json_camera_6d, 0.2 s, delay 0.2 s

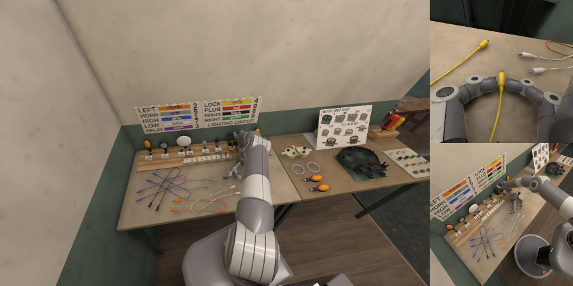R 194 232 1009, 1 96 -27, -98 -4 -18, 11, tips 0 -19 158, 30 125 157, 0 16 160, -30 125 156. Base. Camera 890, 0 -71 -71
{"arm": {"position": [0.194, 0.232, 1.009], "rotation": [0.180, -0.263, -0.948, -0.984, -0.039, -0.176], "gripper": 0.011, "thumb": [0.000, -0.019, 0.158], "index": [0.030, 0.125, 0.157], "middle": [0.000, 0.016, 0.160], "ring": [-0.030, 0.125, 0.156]}, "base": [0.000, 0.000, 0.000]}

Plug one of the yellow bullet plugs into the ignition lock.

{"arm": {"position": [0.192, 0.234, 1.011], "rotation": [0.193, -0.266, -0.944, -0.981, -0.047, -0.188], "gripper": 0.000, "thumb": [0.000, -0.014, 0.158], "index": [0.030, 0.125, 0.156], "middle": [0.000, 0.008, 0.160], "ring": [-0.030, 0.126, 0.156]}, "base": [0.000, 0.000, 0.001]}
